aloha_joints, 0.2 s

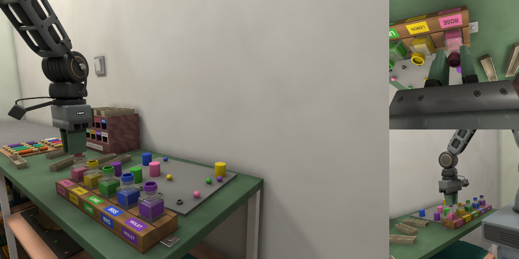R joints -24 13 130 0 37 24, 370 137 115, 0 0 -100, 1 100 0, 21. Torso joints 509. Base. Camera 143 -418 250, 77 61 -18, 62 -78 -1
[-0.413, 0.230, 2.264, 0.004, 0.647, 0.419, 0.22, 0.509, 0.000, 0.000, 0.000]

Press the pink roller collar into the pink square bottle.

[-0.414, 0.239, 2.264, 0.004, 0.638, 0.419, 0.00, 0.509, 0.000, 0.000, 0.000]
